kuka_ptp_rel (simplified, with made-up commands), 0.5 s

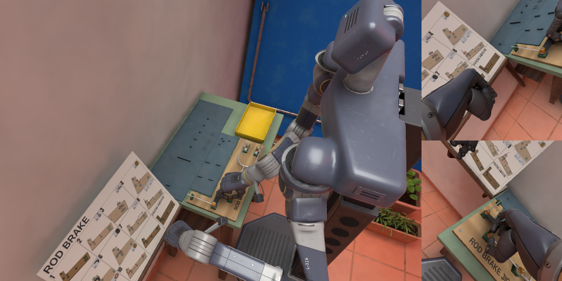R joints -10 8 -65 101 -25 -84 57, 289 108 26, 3 1 -100, 95 30 3, 5, tips 17 32 106, 20 60 108, 6 45 70, -10 42 62, -21 40 56. L joints -66 -50 76 111 66 -60 -29, 362 339 66, -1 0 -100, -90 43 1, 0, tips 21 -44 80, 18 -47 124, 6 -44 74, -10 -40 66, -22 -39 60. Torso joints 657. Base. Camera 138 635 1005, 26 -59 -76, -92 -39 0

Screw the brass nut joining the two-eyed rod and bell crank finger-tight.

R: GRIP(0.4)
R: SET_thumb({thumb_x -1.0, thumb_y 7.7, thumb_z -0.6})
R: SET_index({index_x 1.0, index_y -9.1, index_z -1.5})
